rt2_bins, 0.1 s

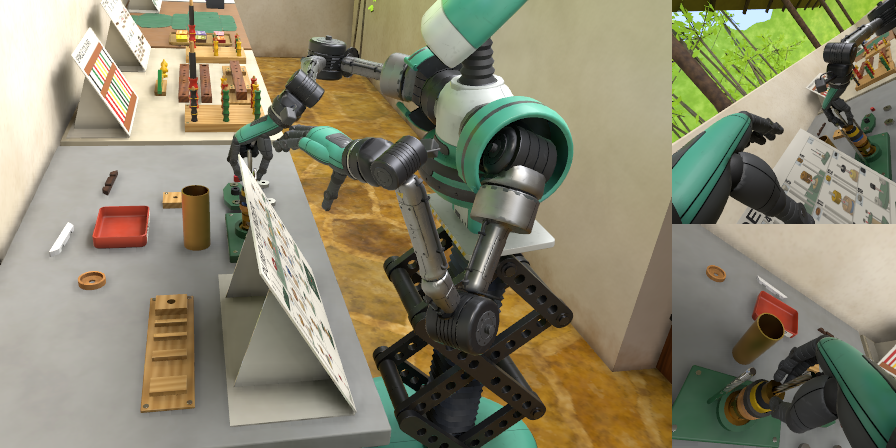R 479 -116 979, 1 -2 -100, 97 -26 1, 17, tips 15 32 123, 23 65 125, 6 63 124, -10 40 63, -22 39 58. L 409 206 1118, 31 -52 -80, -41 69 -60, 96, tips 15 12 123, 21 -106 124, 4 -106 125, -13 -107 122, -28 -104 102. Base. Camera 584 1169 1536, -20 -86 -46, -98 19 7

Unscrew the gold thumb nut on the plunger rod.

0 128 129 128 129 128 164 250 128 129 127 128 126 128 128 128 128 128 129 127 128 128 128 128 128 128 128 128 128 0 128 128 128 128 128 128 128 128 128 128 128 128 128 128 128 128 128 128
